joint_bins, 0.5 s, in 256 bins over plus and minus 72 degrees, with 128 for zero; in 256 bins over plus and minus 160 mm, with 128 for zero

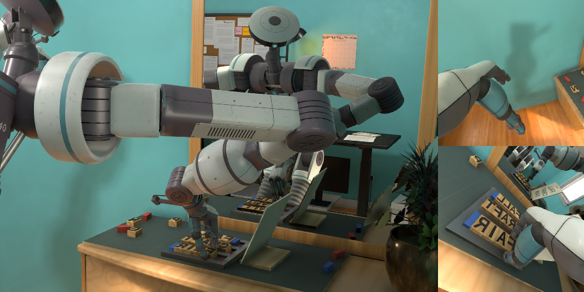R joints 115 67 -127 131 22 -75 96, 547 -339 53, -4 -21 -98, 97 -23 1, 27, tips 20 26 153, 22 91 154, 9 55 80. L joints 98 57 -41 114 65 -99 43, 702 304 485, 0 0 -100, -100 0 0, 119, tips 22 14 152, 30 -130 154, 6 -130 154. Torso joints 448. Camera -969 -748 649, 95 24 -17, 25 -97 3

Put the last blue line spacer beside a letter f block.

123 131 138 130 131 125 122 62 128 127 128 128 128 128 128 128 135 128 128 128 128 128 128 128 255 128 128 128 128 128 128 128 128 128 128
